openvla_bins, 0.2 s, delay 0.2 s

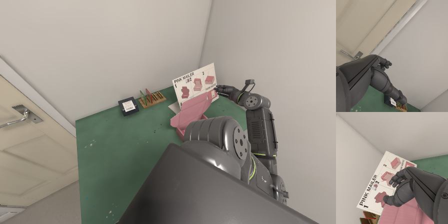R 261 -128 597, -82 -28 50, 57 -35 74, 32, tips 12 17 104, 17 62 105, 3 62 105, -10 62 102, -23 64 92. L -488 49 272, 65 -54 53, 76 51 -40, 81, tips 13 10 103, 18 -89 104, 3 -89 105, -11 -90 102, -24 -88 86. Base. Head -58 47. Camera 650, 0 -68 -74

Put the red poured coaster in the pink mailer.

109 111 130 153 138 133 101 128 128 128 128 128 128 128 128 128 128 128 128 128 128 128 128 128 128 128 128 128 255 128 128 128 128 128 128 128 128 128 128 128 128 128 128 128 128 128 128 128 128
